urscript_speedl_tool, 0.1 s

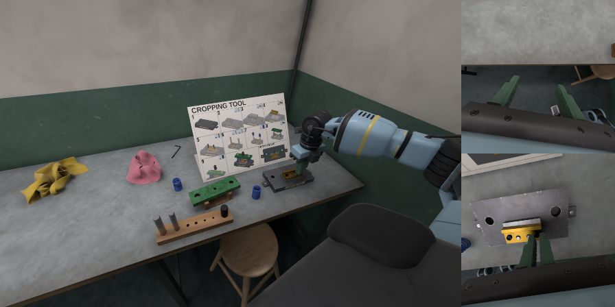R 270 482 489, 0 100 0, 91 0 41, 8. L -469 400 44, -5 89 46, 99 0 10, 68. Base. Head -32 39. Camera 546, 0 63 78, 100 0 0

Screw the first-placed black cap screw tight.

speedl(in_tool([-0.005, -0.013, 0.000, 0.00, 0.01, 1.91]), a=5) # right
rq_move(255) # right
speedl(in_tool([0.000, 0.000, 0.000, 0.00, 0.00, 0.00]), a=5) # left
rq_move(98) # left
set_base([0.000, 0.000, 0.00])
set_head([0.00, 0.00])
